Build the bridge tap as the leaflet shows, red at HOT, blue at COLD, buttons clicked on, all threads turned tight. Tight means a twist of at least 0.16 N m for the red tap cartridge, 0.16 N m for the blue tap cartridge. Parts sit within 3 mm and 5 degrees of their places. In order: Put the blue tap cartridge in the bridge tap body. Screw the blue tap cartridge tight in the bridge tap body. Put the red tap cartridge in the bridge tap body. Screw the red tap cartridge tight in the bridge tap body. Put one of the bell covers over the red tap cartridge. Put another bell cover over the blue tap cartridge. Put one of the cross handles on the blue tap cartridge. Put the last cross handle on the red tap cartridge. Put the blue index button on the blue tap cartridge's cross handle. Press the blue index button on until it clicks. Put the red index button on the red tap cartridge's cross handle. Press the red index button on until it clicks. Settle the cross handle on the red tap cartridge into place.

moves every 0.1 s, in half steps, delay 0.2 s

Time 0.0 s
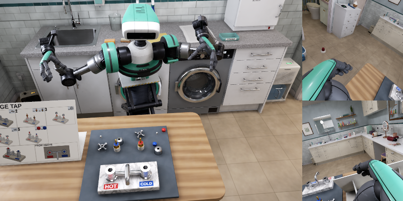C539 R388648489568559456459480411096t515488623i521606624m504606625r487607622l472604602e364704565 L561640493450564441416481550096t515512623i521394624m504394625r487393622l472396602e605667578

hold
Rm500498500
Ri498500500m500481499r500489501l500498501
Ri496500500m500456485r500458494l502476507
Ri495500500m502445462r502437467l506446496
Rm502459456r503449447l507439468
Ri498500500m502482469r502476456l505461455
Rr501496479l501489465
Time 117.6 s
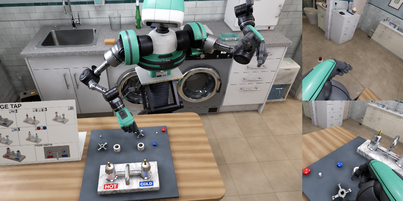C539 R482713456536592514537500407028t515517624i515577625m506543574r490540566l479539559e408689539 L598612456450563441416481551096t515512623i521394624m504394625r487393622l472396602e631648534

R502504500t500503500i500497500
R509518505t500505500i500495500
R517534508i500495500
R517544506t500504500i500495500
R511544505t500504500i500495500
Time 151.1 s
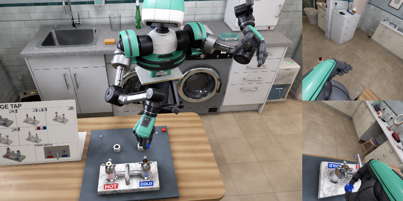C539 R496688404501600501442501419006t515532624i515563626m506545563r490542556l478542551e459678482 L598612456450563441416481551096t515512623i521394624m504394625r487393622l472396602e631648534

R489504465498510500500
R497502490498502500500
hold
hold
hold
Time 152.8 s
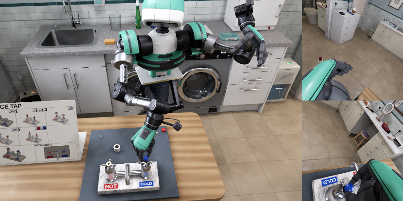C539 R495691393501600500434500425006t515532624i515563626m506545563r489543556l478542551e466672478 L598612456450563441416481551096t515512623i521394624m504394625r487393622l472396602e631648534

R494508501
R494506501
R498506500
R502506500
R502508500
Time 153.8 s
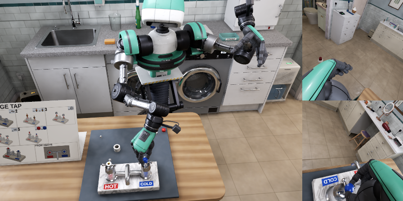C539 R494694393500600500434500425006t515532624i515562626m506545563r489543556l478542551e465674479 L598612456450563441416481551096t515512623i521394624m504394625r487393622l472396602e631648534

R500498500t500499500i500499500
Ri500501500
R500498500t501498500i500501500
R500496500t501499500i500502500
R500494500t501498500i500503500
R500490500t500497500i500504500
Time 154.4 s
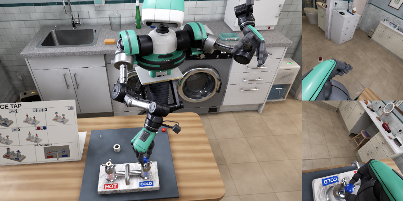C539 R494693393501600500434500425010t515530624i515564626m506545563r489543556l478542551e465674479 L598612456450563441416481551096t515512623i521394624m504394625r487393622l472396602e631648534

R500486500m500499503r500498502l500499501
R498484500t500498500m500499506r500498506l501498505
R498484498t500498500i500500499m500500507r500500505l500499504
Rr500500503l501498504
Rm500500502r500500502l501498503
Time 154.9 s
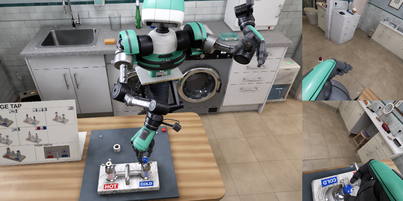C539 R494690393500600500434500425014t515527624i515569626m506543567r490541560l478540554e466672478 L598612456450563441416481551096t515512623i521394624m504394625r487393622l472396602e631648534

Rm500500502r500500502l501499503
Rm500500502r500500502
R498498500t500502500i500499500m500500504r500499504l500501502
Rt500504500i500496500l500500502
R498500498
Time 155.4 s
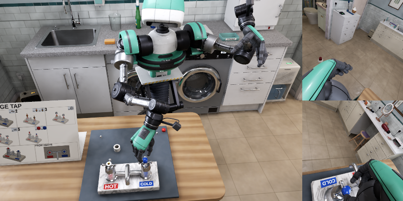C539 R494690393500600500434500425015t515526624i515568625m507544572r490541564l479539558e466672478 L598612456450563441416481551096t515512623i521394624m504394625r487393622l472396602e631648534

Rt500504500i500496500
R500502500t500503500i500496500
R500502502t500503500i500496500
Rt499503500i500496500
R498502500t499503500i500496500
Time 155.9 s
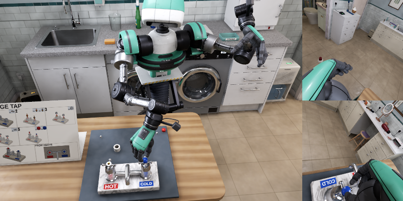C539 R494690393501600500434500425006t515531624i515562625m507544574r490540566l478539560e466672478 L598612456450563441416481551096t515512623i521394624m504394625r487393622l472396602e631648534

Rt500504500i501496500
R500506500t500504500i500496500
R500510500t500504500i500496500
R500512502t500504500i500496500
R500514500t500504500
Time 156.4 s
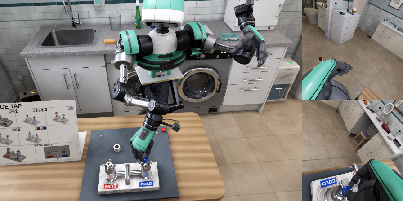C539 R494691393501600500434500425000t515536624i516557625m507544574r490540566l478539560e466672478 L598612456450563441416481551096t515512623i521394624m504394625r487393622l472396602e631648534

R498518500t500504500i500500499
R498522500t500505500i500500499
R498528498t501505500
R496532497t501504499i501493499r500500499
R496536497t502506497i502489497m500500497r500500497l501501498
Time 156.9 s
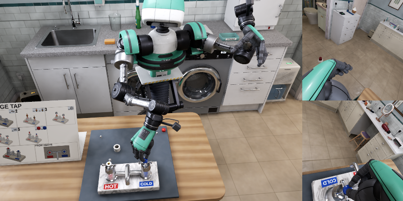C539 R494691393501600499434500425000t514540625i516559626m507544574r490540566l478539560e466673479 L598612457450563441416481551096t515512623i521394624m504394625r487393622l472396602e631648534

R496542497
R496546497m500500497r500500497l501500497
R496548497m500500497r500500497l500500498
R499504494502500500500
R497504494m500500497r500501498l500501498
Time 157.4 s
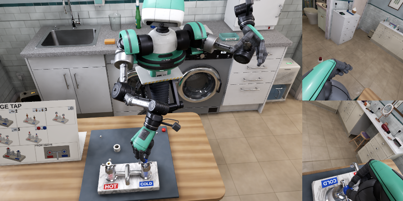C539 R494692393501600497434499425000t514538624i516556626m507544571r490540563l479539557e465674479 L598612457450563441416481551096t515512623i521394624m504394625r487393622l472396602e631648534

R497508494502500500500
Rr500501499
Ri500497499r500501499
hold
R498508500502500502500t501505499i500497499
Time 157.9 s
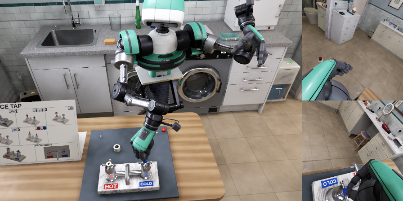C539 R494691392501600499434500425000t514540624i517552624m507544568r490541560l478540555e466673479 L598612456450563441416481551096t515512623i521394624m504394625r487393622l472396602e631648534

R496498501t501497500i500505501m500500501r500500501l500500501
R499484504502498500500t501484501i499518501m500499503r500499503l500500502
R505472522499482494500t500476501i498525501m500498504r500498504
R512472545496464488500m500499504l500500502
R517498570494452483500r500500502l500500502
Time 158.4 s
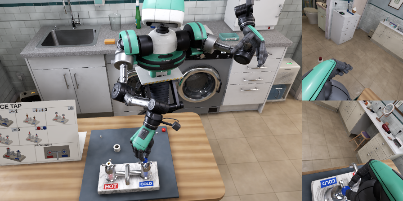C539 R495688394502600499437501422013t515527625i516567625m507543570r490540563l478540556e464673479 L598613456450563441416481551096t515512623i521394624m504394625r487393622l472396602e631648534

R524522588493446479500m500501503r500500502
R527534597493442479500
R529536599493440481500r500501501
R531540599496440488500l501499501e434550569
R531544599497440496500
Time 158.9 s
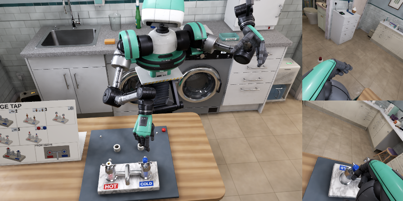C539 R501692416519598498481502402029t515516625i515578625m507543574r490540566l478540558e447692493 L598612456450563441416481551096t515512623i521394624m504394625r487393622l472396602e631648534

R533546599497440504500
R535550596496442513500
R537552596494444519500
R535552596495446521500
R535550596496448519500
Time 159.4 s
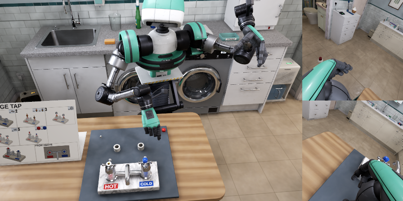C539 R510705442512599502533498406029t515516625i515578625m507543575r490540566l479539559e435698507 L598612456450563441416481551096t515512623i521394624m504394625r487393622l472396602e631648534

R533542595498454516500
R529530583499468508500
R520518564499482504500 L500500500
R511508535500492500500
hold
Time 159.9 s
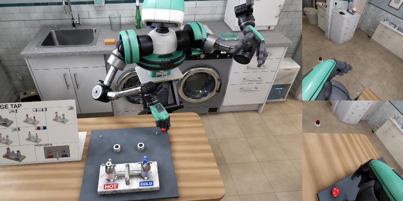C539 R517714464499600501563501422029t515516625i515578625m507543575r490540566l479539559e430699513 L598612456450563441416481551096t515512623i521394624m504394625r487393622l472396602e631648534

hold
hold
hold
R504516499t500504500i500496500
R506534499498500500500t500506500i500495500
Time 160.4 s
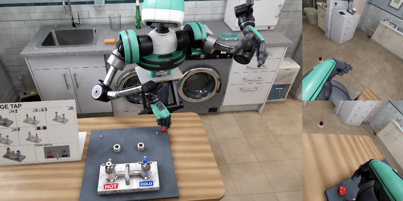C539 R517715465500600501564501423029t515516625i515578625m507543575r490540566l479539559e430699514 L598612456450563441416481551096t515512623i521394624m504394625r487393622l472396602e631648534

R504542499i500495500
R502540498t500505500i500494500
R500530498t500505500i500494500
R500520500i500494500
Rt500505500i500494500
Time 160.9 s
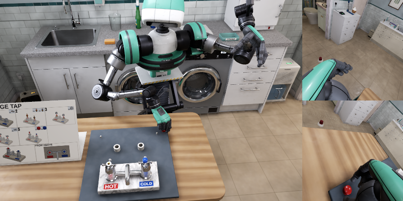C539 R518724465499600501564501423018t515523625i515570626m507543575r490540566l479539559e429701517 L598612456450563441416481551096t515512623i521394624m504394625r487393622l472396602e631648534

Rt500505500i500494500
R498504502t500505500i501493500
Rt500505500i501492500
Rt500505500i501491499
Rt500505500i502489499
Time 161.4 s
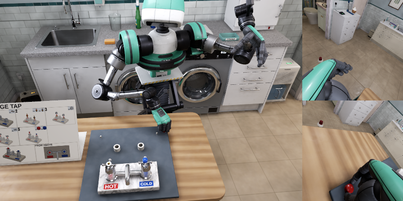C539 R518724465500600499564500423009t515530625i515566627m507543575r490540566l479539559e429701518 L598613456450563441416481551096t515512623i521394624m504394625r487393622l472396602e631648534

Rt500502499i501492498
R498504502t500507497i502487496m500500499r500500499
R498502502t501513496i503481494m500500497r500500497l500500497
R498500502t502518494i504480493
Rm500500497r500500497
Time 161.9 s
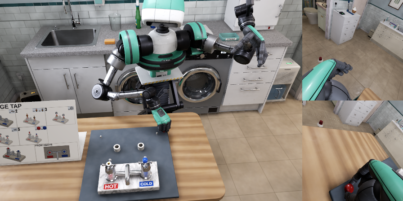C539 R518724465500600500564500423006t515531624i515562626m507543574r490540565l479539559e429701518 L598613456450563441416481551096t515512623i521394624m504394625r487393622l472396602e631648534

Rm500500497r500500497l501501498
Rt502517495m500500497l501501498
Rm500500497r500500497l501501498
R500490500m500500497r500500497l500500498
R498478498
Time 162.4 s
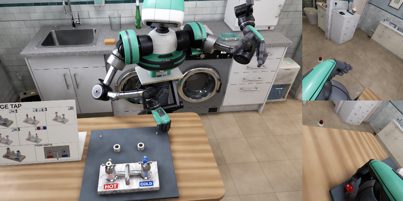C539 R518724465500600500564500423006t515531624i517561626m507543569r490540561l479540555e429701517 L598612456450563441416481551096t515512623i521394624m504394625r487393622l472396602e631648534

R488452485500512500500t503517495i501482494m500500497r500501497l500500498
R474434469500526500500
R455434447500538500500m500500497l500501498
R438446427500546500500
R429454417500550500500m500501498r499501499
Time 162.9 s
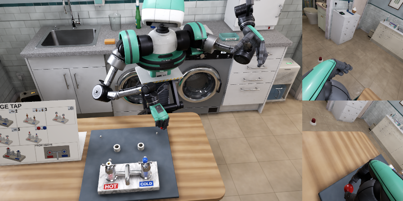C539 R513712459500600500550500414006t516531625i516561626m507543565r490541557l479541552e430699513 L598612456450563441416481551096t515512623i521394624m504394625r487393622l472396602e631648534

R426454415500550500500
R427454417500548502500
R427456417498548502500
R426458415498550502500
R426462413498550500500
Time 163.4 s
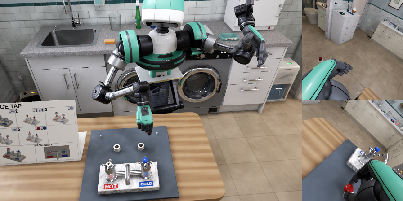C539 R494700437500600501508501400006t516531625i516561626m507544563r490542556l478541551e433695505 L598612456450563441416481551096t515512623i521394624m504394625r487393622l472396602e631648534

R424464413498550500500
R424468413500550502500
R424470413500550502500
R424472411498548502500
R424476411498546502500
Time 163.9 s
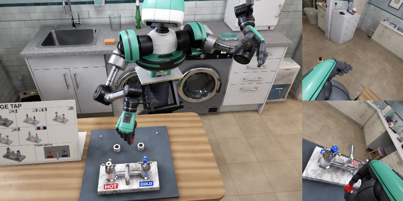C539 R474691414500600501464501407006t516531625i516561626m507544563r490542556l478541551e438687494 L598612456450563441416481551096t515512623i521394624m504394625r487393622l472396602e631648534

R426482413498544502500e521450459
R436494426498534502500
R448504442498520502500
R472508467498510502500
hold
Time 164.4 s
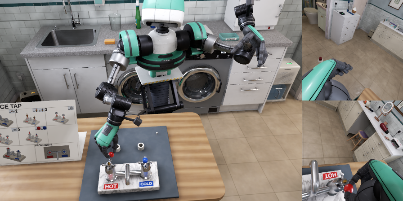C539 R457688394500600502435501424006t516531625i516561626m507544563r490542556l478541551e443676484 L598613456450563441416481551096t515512623i521394624m504394625r487393622l472396602e631648534

hold
hold
R505508495
R511514491
R509512493
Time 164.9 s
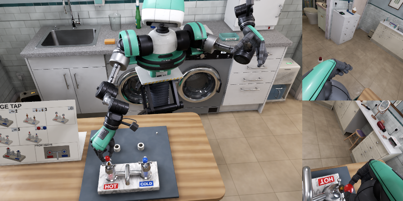C539 R456689392500600501434500425006t516531625i516561626m507544563r490542556l478541551e444675483 L598612456450563441416481551096t515512623i521394624m504394625r487393622l472396602e631648534

hold
R502500500
hold
R500500500t500517495i503481493m500501500r500501499
R498502500
R496506501
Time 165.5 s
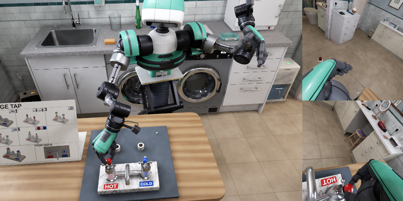C539 R457691391500600501434500425007t516531625i515561626m507545563r490542556l478541551e445675483 L598612456450563441416481551096t515512623i521394624m504394625r487393622l472396602e631648534

R494508499
R494508499
R498506500
R500508502
R502510500
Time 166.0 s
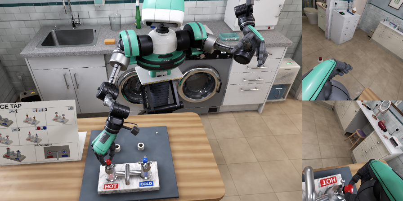C539 R456692390500600500434500425007t515530625i515560626m507545563r490543556l478541551e445676483 L598612456450563441416481551096t515512623i521394624m504394625r487393622l472396602e631648534

R502508500
hold
hold
Rt501509498i502490497
R500500500t499500500i500499500
R500498500t500499500i500501500
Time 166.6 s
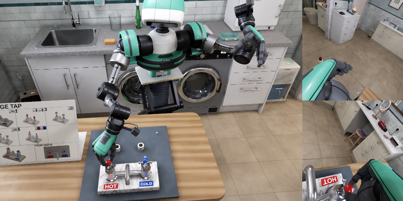C539 R456693390500600500434500425007t515530625i515560626m507545563r490543556l478541551e445677484 L598612456450563441416481551096t515512623i521394624m504394625r487393622l472396602e631648534

Rt500499500i500501500
R500498500t500498500i500502500
R500496502t500498500i499502500
R500490502t500494499i499508499m500498503r500500503l500500502
R498486500t500496499i499506499m500499504r500499503l500499503
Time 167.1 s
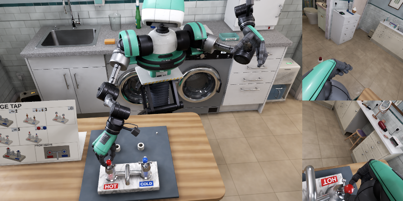C539 R456693390500600501434500425012t515527625i515563626m507545563r490543556l478541551e445676483 L598613456450563441416481551096t515512623i521394624m504394625r487393622l472396602e631648534

R498484498t500499499i500504499m499499507r500498507l501498506
R500486500t500501500m499500504r500499504
R500490500i500499500l500500503
Ri500499500m500500502r500500502l500500502
R500498500
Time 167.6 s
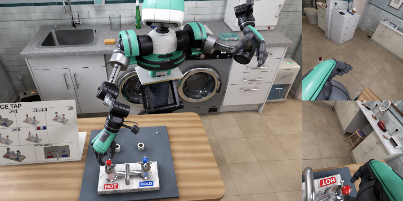C539 R456690390500600501434500425017t515525624i515569625m506544569r490541562l479540557e445675483 L598612456450563441416481551096t515512623i521394624m504394625r487393622l472396602e631648534

Rm500500502r500500502l500500502
Rt500503500i500497500m500500504r500499503l501499502
Rt500505500i500495500
Ri500495500
Rt500504500i500494500
Rt500504500i500494500
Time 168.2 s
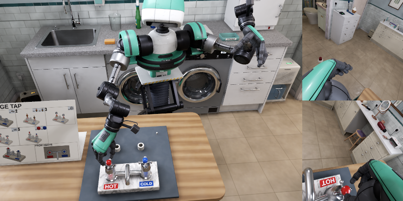C539 R456690390500600501434500425010t515529624i515565626m506543574r490540566l479539560e445675483 L598612456450563441416481551096t515512623i521394624m504394625r487393622l472396602e631648534

Rt500504500i501494500
Rt500504500i501494500
Rt500504500i501494500
Rt500504500i501494500
Rt500504500i501494499
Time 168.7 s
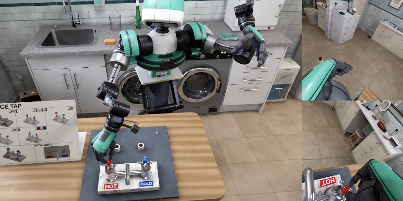C539 R456690390500600501434500425001t515534624i516557626m506543574r490540566l479539560e445675483 L598612456450563441416481551096t515512623i521394624m504394625r487393622l472396602e631648534

Rt500505500
Rt500505500
R500500500t500505500i500499500
Rt500503499i500497500
R500502500t500505498i500494498m500500498r500501498l500501498
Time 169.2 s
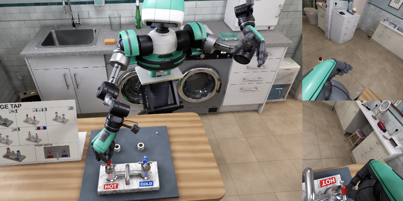C539 R456690390500600501434500425000t515540625i517552626m506543574r490540566l479539560e445675483 L598612456450563441416481551096t515512623i521394624m504394625r487393622l472396602e631648534

Ri501493498m500500497r500500497l500500497
R500502500i501496499m500500497r500500497
R500502500t500505499i500499500r500500499l500500499
R500504502t501508499i501497499
R500506502t501510498i501494498r500501499l500501499
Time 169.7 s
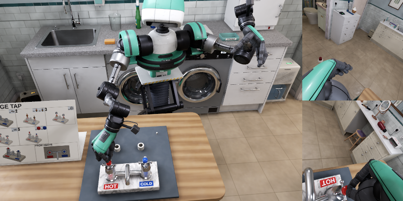C539 R456690390500600500434500425000t515539625i517550625m506543571r490540563l479539557e445675483 L598612456450563441416481551096t515512623i521394624m504394625r487393622l472396602e631648534

R500510500t501510497i501493497m500500498r500501498
R500516500t501507497i501495498
R498520500t501511496i501490496l501500499
R498522500t501510497i501492497m500500498r500500499l501500498
R498526500
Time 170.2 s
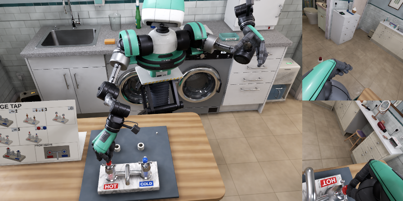C539 R456691390500600499434499425000t514540625i517549625m506543569r490541562l479540556e445676483 L598612456450563441416481551096t515512623i521394624m504394625r487393622l472396602e631648534

R498530500r500500499l500501499
R498536500
R498540500
R498544500
R498550498r500501499
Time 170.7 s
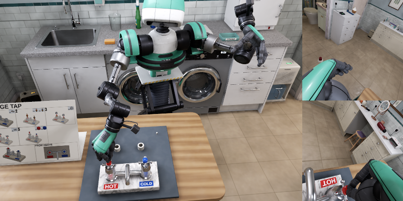C539 R457691390500600498434499425000t514540625i517549625m506544568r490541560l479541555e445676483 L599612457450563441416481551096t515512623i521394624m504394625r487393622l472396602e631648534

R497506492502500500500 L497502490
hold
Rt501503499i500501500
Rt502513496i501493497m500500501r500499502l500499501
Rr500499501
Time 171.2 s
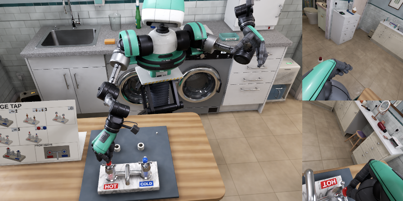C539 R456691389501600499434499425000t513538625i517548624m506544568r490542560l479541555e445676483 L598613456450563441416481551096t515512623i521394624m504394625r487393622l472396602e631648534

R498508500l501500500
Rt502512497m500500499r499500499
Rt502508498i501497499r499501499l500501499
hold
hold
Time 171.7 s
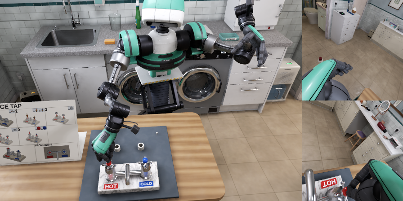C539 R456691390500600499434499425000t513539625i518548625m506543567r490542560l478541554e445676483 L598612456450563441416481551096t515512623i521394624m504394625r487393622l472396602e631648534

Rt502507497m500500501l501499500
Rt501507497i501497498
Ri501498499
Rt502509497i501496498r500500501
R498502500t501508498i500497499l500500501
R498492500t501497500i498509502m500500503r500500502l500500502
R496482503495502495500t501483500i498524502m500500505r500500503l500500503
R491476507484506484500t501478500i497528502m500500505r500500502l500500503
R488484514475508475500i498525500r500500502
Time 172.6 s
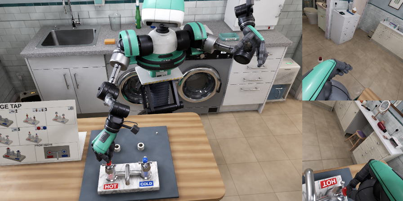C539 R456690390501600499434499425000t514537625i518551625m506543570r490542562l478540556e445676483 L598613456450563441416481551096t515512623i521394624m504394625r487393622l472396602e631648534

R484496518470510468500i499511498r500500502
R482504518470512468500i499502498m500500501l501500501
R486506516474510473500
R491506511482506482500r500499501
Rl500499501
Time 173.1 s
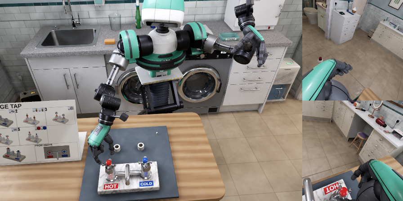C539 R454687393523594475427499431029t514516625i515577625m506543574r490541565l478540559e437687494 L598612456450563441416481551096t515512623i521394624m504394625r487393622l472396602e631648534

hold
hold
hold
R507516493500500498500t500506500i500495500
R514532486
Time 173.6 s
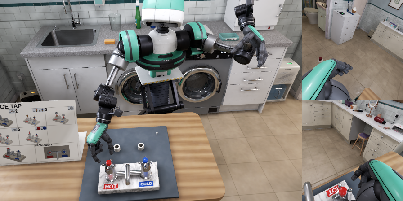C539 R453688393528591469426499432029t514516625i515577625m506543574r490540566l478539560e436689496 L598613456450563441416481551096t515512623i521394624m504394625r487393622l472396602e631648534

R514540486t500506499
R509538491502502500500t500505499i500496500
R506530497t500504500i500496500
R502520500500500500500i500496500
Rt500503500i500495500
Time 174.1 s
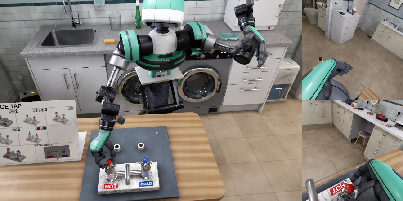C539 R456697391529591469426501433017t515524624i515570625m506543574r490540566l478539560e439691496 L598613456450563441416481551096t515512623i521394624m504394625r487393622l472396602e631648534

Rt500504500
Rt500504500i500495500
Rt500504500i500495500
Rt500499500i500495500
R498500500i500495500
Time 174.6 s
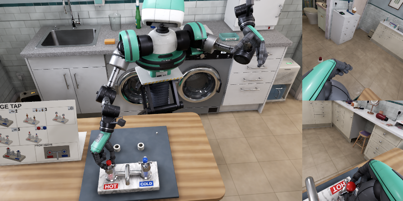C539 R456698391529591469426500433010t515528625i515564625m506543574r490540566l478539560e439691497 L598613456450563441416481551096t515512623i521394624m504394625r487393622l472396602e631648534

Rt500503499i500498499
Rt501510498i501495498m500500498r500500499l501501498
Rt501514497i501493497m500500497r500500497
Rt501512497l501500497
R500498500500494500500i501492498m500500497r500500497l501500497
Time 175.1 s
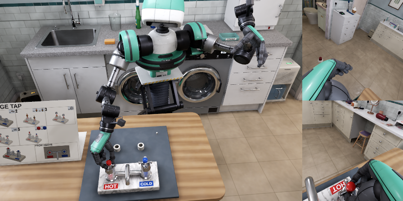C539 R456698391529591469426501433008t515529624i516561625m506544573r490541565l479540558e439691497 L598613456450563441416481551096t515512623i521394624m504394625r487393622l472396602e631648534

R498498498500482498500m500500497r500500497
R496498499500480498500t501510498m500500497l500500498
R496498501498488500500m500500497r500500497l500500498
hold
R500500500m500500497r500501497l500501498
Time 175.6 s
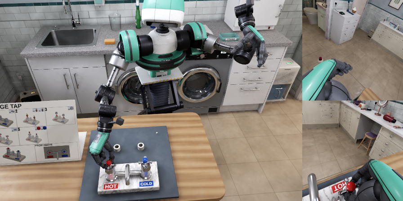C539 R456698391532590472434501425008t516529625i515561625m507544569r490540560l479539555e437691498 L598613456450563441416481551096t515512623i521394624m504394625r487393622l472396602e631648534

hold
R500500500500494500500t500510497m500500497r500501498l500501498
R500500500500484500500e486492502
R500500500500484500500
Rm500501498r500501499l500501499
